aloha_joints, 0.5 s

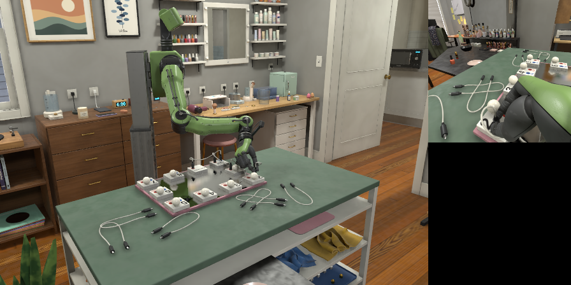R joints 1 51 87 -96 144, 391 -636 896, 37 -45 -81, -74 -67 3, 2, tips 15 34 125, 16 58 126, 6 44 75, -10 40 66. Torso joints 735. Base. Camera 89 -1919 1415, 10 95 -29, 99 -11 -2
[0.022, 0.888, 1.514, -1.673, 2.520, 0.02, 0.015, 0.034, 0.125, 0.016, 0.058, 0.126, 0.006, 0.044, 0.075, -0.010, 0.040, 0.066, 0.735, 0.000, 0.000, 0.000]

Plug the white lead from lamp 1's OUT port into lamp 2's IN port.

[0.022, 0.889, 1.513, -1.672, 2.520, 0.00, 0.017, 0.054, 0.117, 0.020, 0.037, 0.117, 0.006, 0.044, 0.068, -0.010, 0.040, 0.060, 0.735, 0.000, 0.000, 0.000]
